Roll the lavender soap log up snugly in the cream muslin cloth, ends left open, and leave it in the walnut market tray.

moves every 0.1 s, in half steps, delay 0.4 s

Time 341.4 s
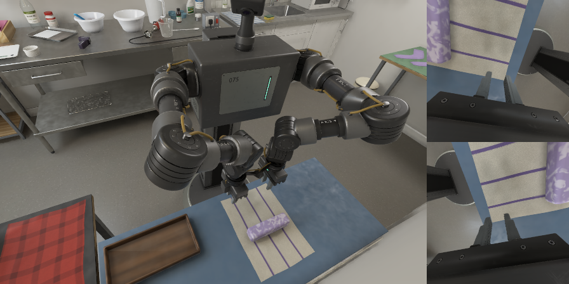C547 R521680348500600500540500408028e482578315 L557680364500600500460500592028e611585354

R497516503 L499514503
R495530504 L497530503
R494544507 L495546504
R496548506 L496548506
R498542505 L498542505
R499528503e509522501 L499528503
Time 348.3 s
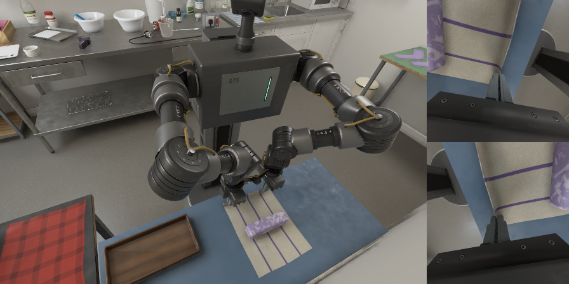C547 R521685346500600500540500408002e482582314 L558685362500600500461500592002e612590354

R533456423e497464510 L533458423
R535470418e507474508 L535470418
R535492418 L537490417
R536510420 L534510421
R531530426 L530532428
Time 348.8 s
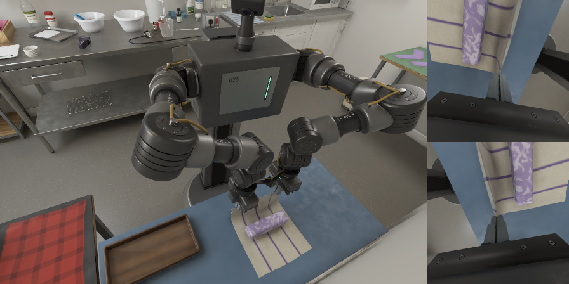C547 R528670331500600500540500408002e477569316 L565670347500600500461500592002e619576358

R526542434 L527542436
R520548452 L520546452
R517544466 L515544466
R509536479 L509534479
R505524490 L505522490
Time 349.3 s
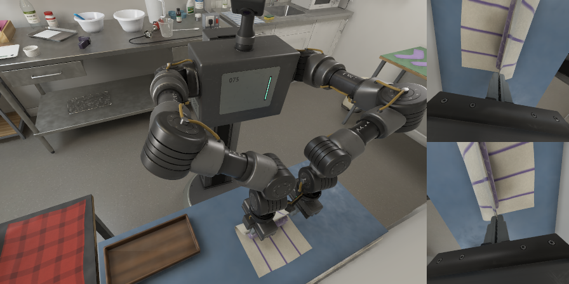C547 R536673311500600501540501408002e483573316 L574673327500600501461499592002e620579358

R502512495 L500512496
hold
hold
hold
R500500500500500500516 L500500500500500500516
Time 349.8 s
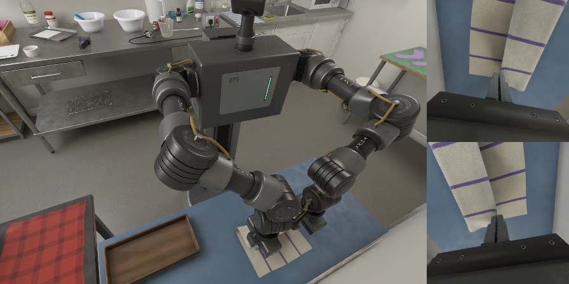C547 R539681305500600500540500408002e487579315 L576681322500600500461500592002e618584356

hold
hold
hold
hold
hold
R501494502 L498494501e498488501
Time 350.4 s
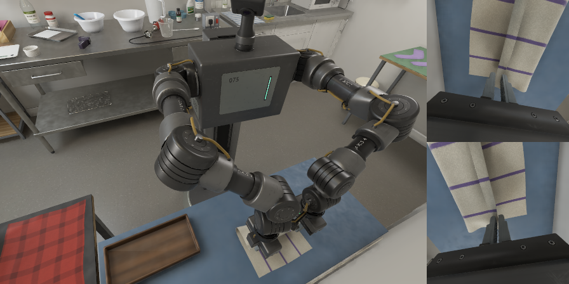C547 R539681305500600500540500408018e487579315 L576681322500600500461500592018e618584356

R499484503 L499484503
R499480513500500500540 L492480512500500500540
R498486533500500500540e499484503 L481486524500498500540
R495494547500500500540e496486501 L471496535500500500540
R493500554500500500540 L466500541500500500540
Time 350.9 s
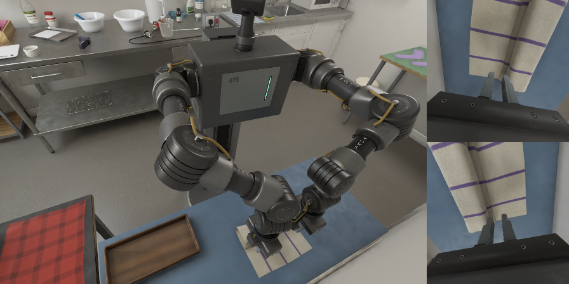C547 R539679305500600500540500408018e486579316 L576679322500600500461500592018e618583357

R495502547500500500535 L469502536500500500527
R496502534 L478502526
R499502520 L489502515
hold
R501500502
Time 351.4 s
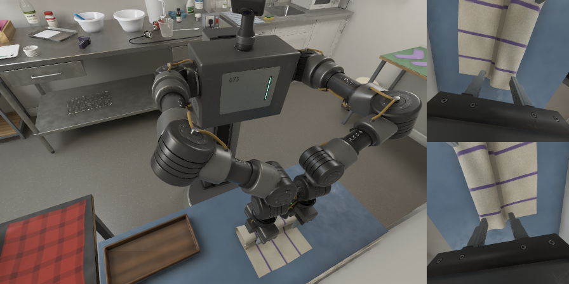C547 R537678316500600500540499408060e485576316 L569678330500600500460500592059e617582356

hold
hold
hold
hold
R500520500 L500520500
R500538500 L500538500
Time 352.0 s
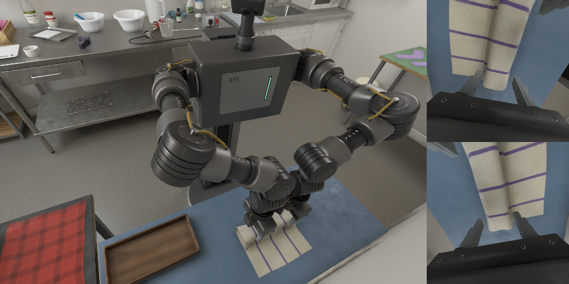C547 R537678319500600500540500408066e485576316 L567678332500600500460500592066e616582356

R500540500 L500538500
R500526500500500500460 L499526498500500500460
R498512501500500500460 L500512500500500500460
R498504501500500500460 L499504503500500500460
L501498502500500500460
L500500500500500500490
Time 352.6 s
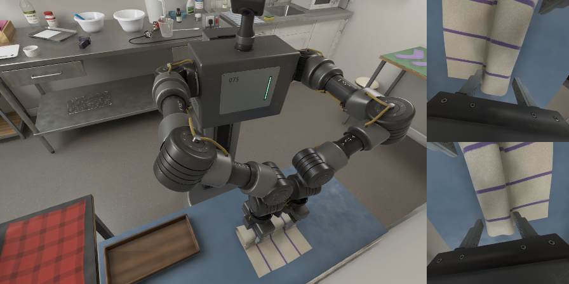C547 R537684318500600500540500408066e486581315 L567684331500600500460500592066e616587355

L500502500500500500490
R501500502500500500460 L500500500500500500490
R501500502500500500490
R499500503503500501490 L499502503
R494500513510500505490 L494500513510500503500
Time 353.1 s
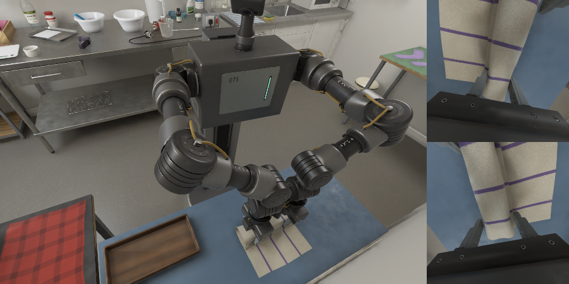C547 R537685318500600500540500408054e486582315 L567685332500600500460500592044e616588355

R489498528520500507490 L489498526521500509500
R482498543531500514500 L480498544532500516500
R477498556541500518500 L475498557541500518500
R473498564547500521500e523516504 L473498564548500520500e497526499
R474500566548500520500 L471500565551500521500e490530497
